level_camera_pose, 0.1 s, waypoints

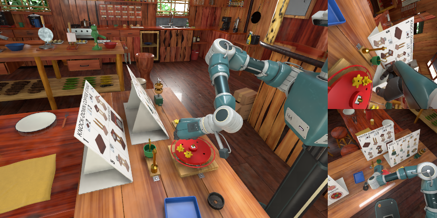R 95 466 537, -8 80 60, -99 -2 -11, 12, tips 15 28 125, 15 65 126, 6 44 74, -10 40 66, -22 39 59. Base. Camera 593, 2 52 85, 100 -4 0
R524617384492580560401498489012t500500500i500500500m500500500r500500500l500500500 B500500500

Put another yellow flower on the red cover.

R524620384491577563401500486012m500500499
